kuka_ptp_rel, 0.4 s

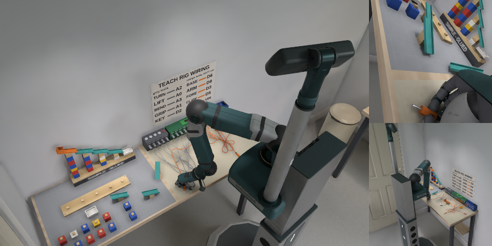R joints -34 75 123 -55 0, 367 224 -5, 0 0 -100, 83 55 0, 0, tips 18 35 105, 19 57 106, 7 44 72. Torso joints 796. Base. Camera -348 838 1449, 53 -45 -71, -63 -77 1

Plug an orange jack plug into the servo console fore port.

PTP_REL {A1 0.01, A2 -0.06, A3 0.14, A4 -0.08, A5 -0.01}
GRIP(7.1)
SET_thumb({thumb_x -0.8, thumb_y -12.7, thumb_z 6.4})
SET_index({index_x -2.2, index_y 12.7, index_z 4.9})
SET_middle({middle_x 0.0, middle_y 0.1, middle_z 1.9})
